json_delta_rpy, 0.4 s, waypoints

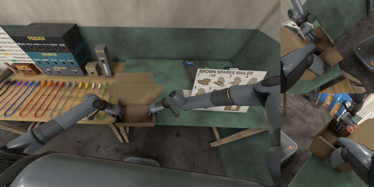R 440 -45 805, 0 3 -100, -12 99 3, 4, tips 16 39 123, 25 59 124, 6 59 124, -14 60 121. L 395 201 808, 2 -2 -100, -13 99 -2, 4, tips 17 -39 121, 25 -59 124, 6 -60 123, -14 -61 120. Base. Camera 123 9 1461, 60 7 -80, 12 -99 0

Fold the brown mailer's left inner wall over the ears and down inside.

{"right": {"position": {"x": -1.8, "y": 6.2, "z": 38.0}, "rotation": {"roll": 0.1, "pitch": 0.1, "yaw": 0.0}, "grip": 0.00, "thumb": {"thumb_x": 4.2, "thumb_y": 26.4, "thumb_z": -12.6}, "index": {"index_x": -0.8, "index_y": -12.6, "index_z": -5.1}, "middle": {"middle_x": 0.0, "middle_y": -8.6, "middle_z": -3.4}, "ring": {"ring_x": 0.0, "ring_y": -2.2, "ring_z": -0.7}}, "left": {"position": {"x": -2.9, "y": 2.8, "z": 35.4}, "rotation": {"roll": -0.1, "pitch": 0.5, "yaw": 0.0}, "grip": 0.00, "thumb": {"thumb_x": 3.0, "thumb_y": -18.3, "thumb_z": -7.2}, "index": {"index_x": -0.9, "index_y": 10.4, "index_z": -3.9}, "middle": {"middle_x": 0.0, "middle_y": 3.7, "middle_z": -1.3}, "ring": {"ring_x": -0.1, "ring_y": 2.0, "ring_z": -0.6}}}
